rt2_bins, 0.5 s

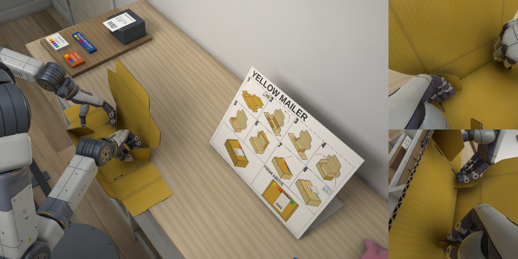R 357 -85 891, 46 -23 -85, 43 90 -2, 0, tips 14 34 123, 21 46 124, 3 46 124, -11 45 121, -27 48 108. L 334 86 890, -15 -40 -90, -97 24 5, 77, tips 14 0 124, 22 -92 125, 4 -92 126, -12 -94 122, -28 -95 107. Base. Camera 72 -798 1907, 38 51 -77, 80 -60 0

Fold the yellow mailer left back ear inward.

0 128 128 128 128 128 128 255 127 128 128 128 127 128 128 128 128 128 128 128 128 128 128 131 126 128 128 128 128 48 129 127 128 127 127 128 128 127 127 128 128 128 128 128 128 128 128 128
